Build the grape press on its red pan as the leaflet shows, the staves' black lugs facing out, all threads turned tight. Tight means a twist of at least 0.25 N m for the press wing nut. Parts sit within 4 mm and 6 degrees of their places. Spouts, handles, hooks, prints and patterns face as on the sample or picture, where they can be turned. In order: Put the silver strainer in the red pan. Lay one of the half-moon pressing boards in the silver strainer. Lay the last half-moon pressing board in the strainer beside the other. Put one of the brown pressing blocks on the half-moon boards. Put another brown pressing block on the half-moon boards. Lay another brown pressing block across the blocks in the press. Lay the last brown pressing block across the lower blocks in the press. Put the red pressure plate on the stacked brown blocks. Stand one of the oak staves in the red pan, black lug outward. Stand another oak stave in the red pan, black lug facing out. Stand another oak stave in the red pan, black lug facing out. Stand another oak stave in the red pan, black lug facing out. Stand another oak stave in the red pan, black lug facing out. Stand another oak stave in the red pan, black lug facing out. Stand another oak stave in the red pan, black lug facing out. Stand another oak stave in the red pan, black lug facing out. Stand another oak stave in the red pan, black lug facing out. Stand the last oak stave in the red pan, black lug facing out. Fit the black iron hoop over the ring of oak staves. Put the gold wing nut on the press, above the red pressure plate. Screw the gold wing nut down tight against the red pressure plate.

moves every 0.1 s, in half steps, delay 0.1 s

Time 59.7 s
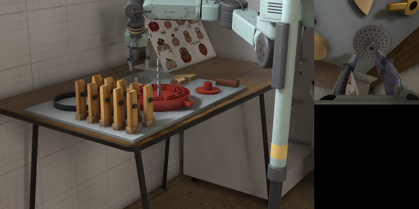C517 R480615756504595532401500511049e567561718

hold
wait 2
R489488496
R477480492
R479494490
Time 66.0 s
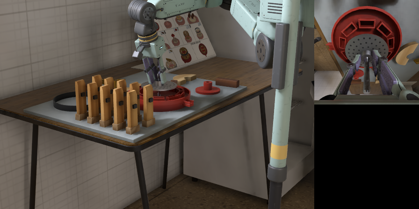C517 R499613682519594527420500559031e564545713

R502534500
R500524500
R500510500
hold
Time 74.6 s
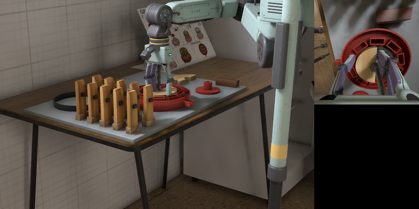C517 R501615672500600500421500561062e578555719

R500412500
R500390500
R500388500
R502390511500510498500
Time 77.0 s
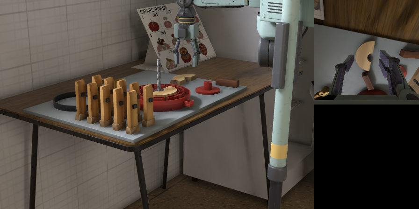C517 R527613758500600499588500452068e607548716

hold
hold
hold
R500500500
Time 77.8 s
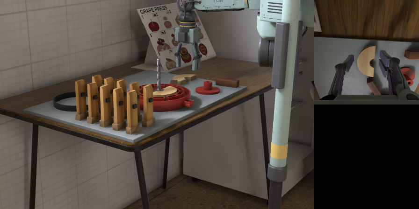C517 R528619760500600500583500444068e607551717

R498532500500502498478
R498520500
R500508500500500500500
R502502500
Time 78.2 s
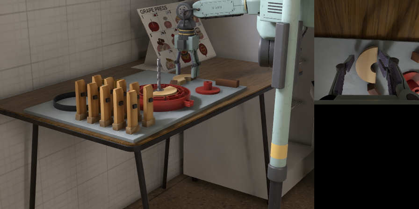C517 R527624760501600500583499444063e606553717

hold
hold
R500482500
R499460496500500500490
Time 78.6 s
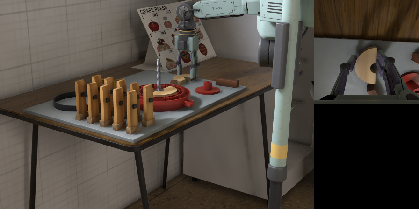C517 R527624760500600500583500444054e606553717

R493434483
R484420463
R474422439500502500500e500464488
R465436421e499490496
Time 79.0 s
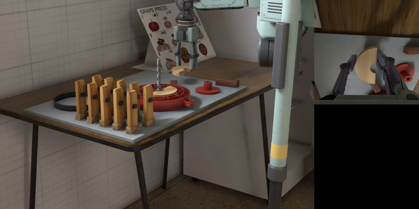C517 R525610755500600500583500444053e606545715

R462448414e494490497
R463448412498502500500e487482496
R463448412e482492501
R463448410498502500500e477494502
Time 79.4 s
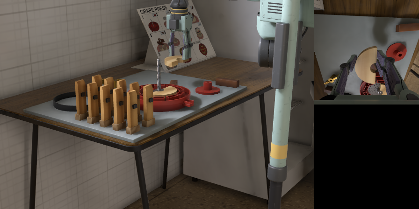C517 R517598736500600501582500442053e604543714

R463448412498502500500e472482497
R463446412
R463448412500502500500e464480496
R462450414e455494502
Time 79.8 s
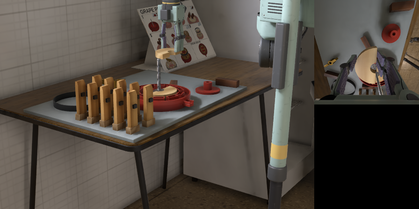C517 R509587717500600501581500442053e598538713

R463452412498502500500e452488498
R463464412498502500500
R469508425
R477556447
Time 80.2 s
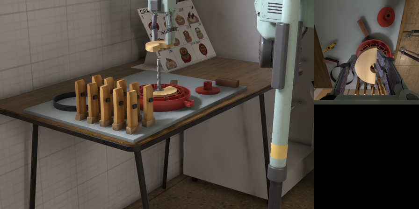C517 R501579699500600501580500440053e588535712

R488592474498502500500
R495604491
R500600498e502546521
R500586500
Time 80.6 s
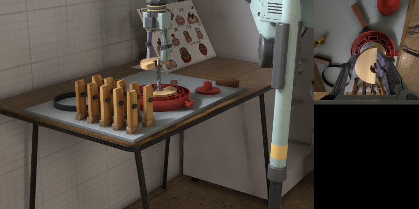C517 R499595694501600500580499440053e586539714

R500564500
R500540500
R502518500
hold
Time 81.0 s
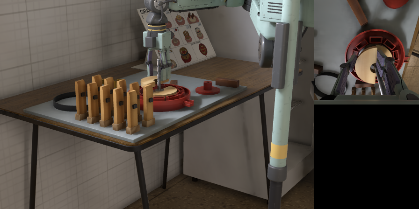C517 R499610694501600500580499440053e586546717

hold
hold
R500510500500500502500
R500522500
R500526500
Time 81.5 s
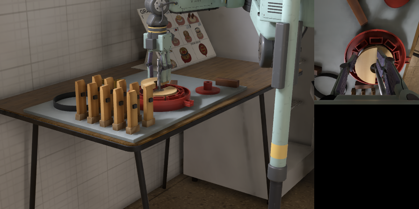C517 R499612694500600500580500440053e586547717

R500524498
R500514498
R500504500
hold
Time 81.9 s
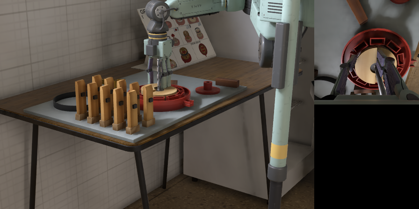C517 R499616694500600500580500440053e586549718

hold
R500500500500500500510
R500500500500500500509
hold
hold
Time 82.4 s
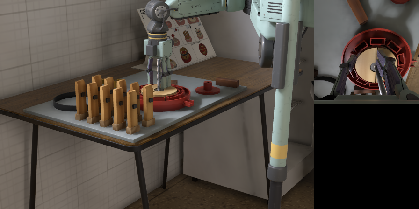C517 R499616694500600500580500440062e586549718

R500498500
R502486502
R505472509500496500479
R517464531500480500500
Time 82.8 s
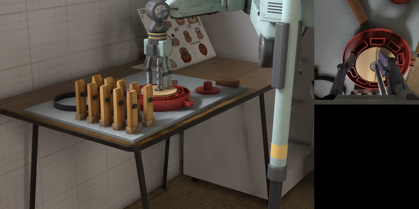C517 R499615694500600500580500440063e586548718

R530470558500464500500
R540492574500454500500
R545514581500448500500e554540507
R539526576500452500500
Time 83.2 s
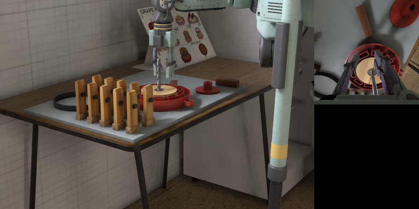C517 R506610706500600500593500463042e597551718

R533530565500460500500
R522526538502474500500
R511520520502486498500
R503510507
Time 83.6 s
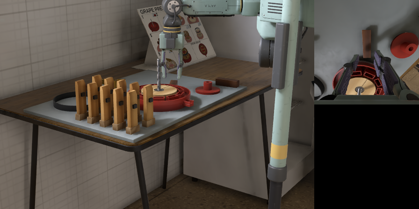C517 R512615717499600499599501487042e603557719

R500504502
hold
hold
R498518498500502502500
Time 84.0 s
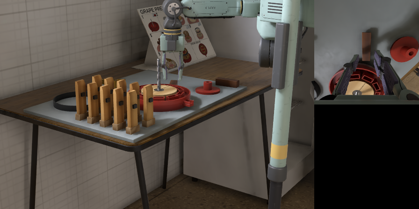C517 R512616718500600500599500489042e603557719

R498534498
R498538498500502500500
R498530500500502500474
R500518500500500500500
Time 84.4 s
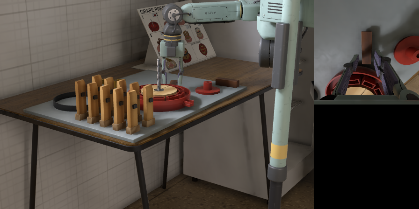C517 R512623718500600500599500488041e603560719

R502508500
hold
hold
hold
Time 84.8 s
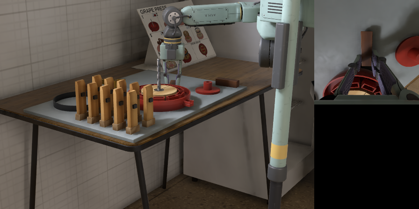C517 R512624718500600500599500488026e603561720

R500482498
R499458494500494500500
R497430481500482500500
R496412465500468500500
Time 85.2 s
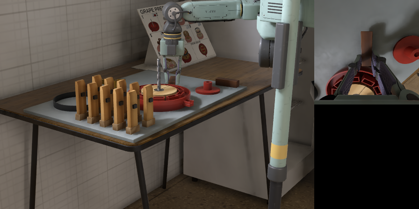C517 R512616716499600500600501493025e603557719

R496408444500450500500
R494414430500436500500e478476496
R493420424498428498500
R494426422498428498500
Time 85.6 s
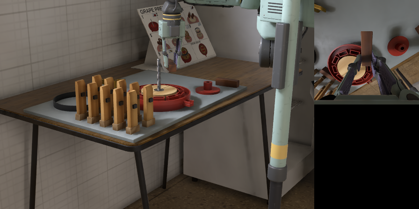C517 R511597703500600500593500536025e599550718

R494426420498426500500
R494436420500426500500
R494498442500446500500
R496560465498466500500
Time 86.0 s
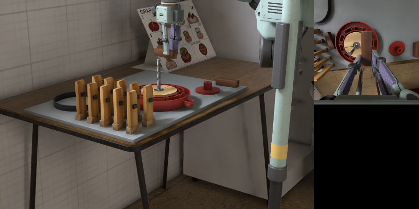C517 R510586688499600501568500574025e594547717

R498592486
R499588496498496500500
R500564498e503536509
R500542500e503528507
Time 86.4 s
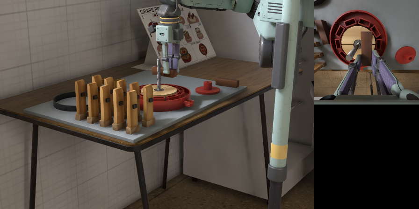C517 R509604685500600499560500580025e592555719

R502518500
hold
hold
hold
R500510502502500500500
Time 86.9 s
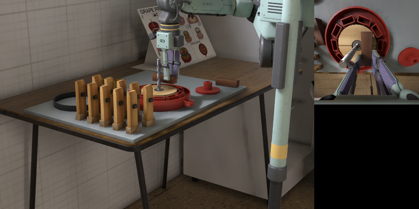C517 R510607685500600499560501580025e592558720

R500522502
R500528500
R500524500
R500514500
